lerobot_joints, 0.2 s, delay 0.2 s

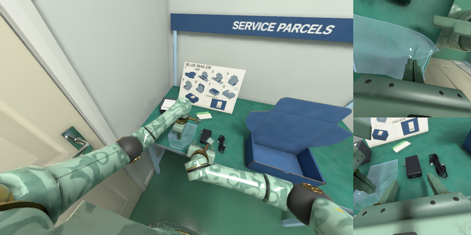R joints 54 13 -93 98 24 -109 -48, 497 -17 62, 85 -7 -52, -9 -100 0, 76. L joints 51 3 -35 63 80 -137 -13, 526 117 39, -14 3 -99, -99 8 14, 2. Torso joints 349. Base. Head 16 45. Camera 141 23 588, 68 20 -70, 28 -96 0
{"right_j1.pos": 54.2, "right_j2.pos": 13.4, "right_j3.pos": -92.9, "right_j4.pos": 98.3, "right_j5.pos": 24.1, "right_j6.pos": -109.2, "right_j7.pos": -48.5, "right_grip.pos": 69, "left_j1.pos": 50.9, "left_j2.pos": 3.0, "left_j3.pos": -34.7, "left_j4.pos": 63.0, "left_j5.pos": 80.2, "left_j6.pos": -137.2, "left_j7.pos": -12.6, "left_grip.pos": 1, "t1.pos": 348.7, "forward.pos": 0.0, "left.pos": 0.0, "turn_left.pos": 0.0, "pan.pos": 16.0, "tilt.pos": 44.7}

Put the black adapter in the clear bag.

{"right_j1.pos": 55.5, "right_j2.pos": 14.5, "right_j3.pos": -92.9, "right_j4.pos": 98.1, "right_j5.pos": 24.5, "right_j6.pos": -107.0, "right_j7.pos": -49.7, "right_grip.pos": 70, "left_j1.pos": 50.9, "left_j2.pos": 2.9, "left_j3.pos": -34.8, "left_j4.pos": 62.8, "left_j5.pos": 80.1, "left_j6.pos": -137.0, "left_j7.pos": -12.7, "left_grip.pos": 0, "t1.pos": 349.0, "forward.pos": 0.0, "left.pos": -0.1, "turn_left.pos": 0.0, "pan.pos": 15.9, "tilt.pos": 44.7}
